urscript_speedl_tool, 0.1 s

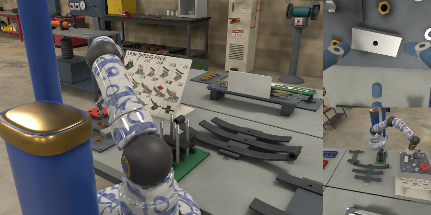R -203 486 1137, -7 100 -4, 92 8 39, 86, tips 0 -51 146, 44 26 147, -44 25 147. Base. Camera 1441, -1 38 93, 100 2 0

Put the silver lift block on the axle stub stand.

speedl(in_tool([-0.009, 0.002, 0.002, -0.05, 0.13, 0.69]), a=5)
rq_move(101)
set_thumb([0.000, 0.000, 0.000])
set_index([0.000, 0.000, 0.000])
set_middle([0.000, 0.000, 0.000])
set_base([0.000, 0.000, 0.00])
